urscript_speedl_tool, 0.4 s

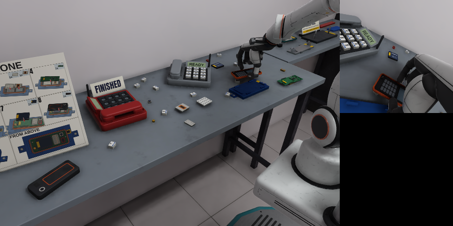R 359 579 1180, -4 100 1, -31 -2 95, 30, tips 23 31 158, 23 101 157, 9 64 89, -15 60 80, -31 59 72. Base. Camera 616, 1 56 83, 100 -2 0

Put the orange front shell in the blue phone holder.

speedl(in_tool([0.064, -0.171, 0.009, 0.03, 0.01, -0.62]), a=5)
rq_move(227)
set_thumb([0.000, 0.000, 0.000])
set_index([0.000, 0.000, 0.000])
set_middle([0.000, 0.000, 0.000])
set_ring([0.000, 0.000, 0.000])
set_little([0.000, 0.000, 0.000])
set_base([0.000, 0.000, 0.000])
